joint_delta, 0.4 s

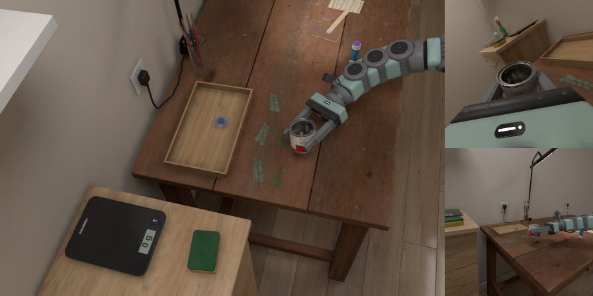R joints -10 -1 13 18 115 -18 90, 576 184 862, 52 83 -20, 80 -56 -22, 70. Torso joints 470. Camera 482 854 1898, 24 -48 -84, -95 -28 -11

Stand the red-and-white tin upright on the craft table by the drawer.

R490476529521496481413488
